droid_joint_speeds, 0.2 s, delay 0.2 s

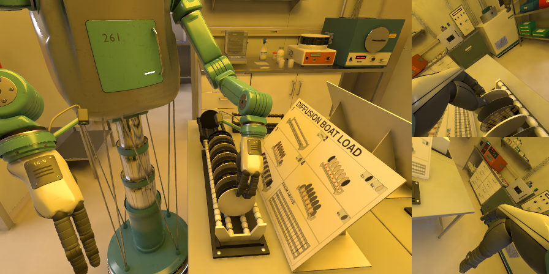R joints 85 56 -113 107 36 -48 78, 487 -274 212, 0 0 -100, 100 0 0, 96, tips 15 -12 123, 21 106 124, 4 106 125. L joints 33 11 -34 70 40 -55 -10, 526 67 126, -6 -15 -99, -82 57 -3, 0, tips 15 -40 124, 21 -53 125, 4 -53 125. Torso joints 518. Base. Camera 787 -267 517, -66 56 -50, 64 77 1

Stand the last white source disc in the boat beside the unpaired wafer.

[0.00, 0.00, 0.00, 0.01, -0.01, -0.01, 0.01, 0.00, 0.000, 0.000, 0.000, 0.000, 0.000, 0.000, 0.000, 0.000, 0.000, 0.26, -0.15, -0.07, -0.43, 0.02, -0.24, -0.04, 1.00, 0.000, 0.000, 0.000, 0.000, 0.000, 0.000, 0.000, 0.000, 0.000, 0.000, 0.000, 0.000, 0.00]
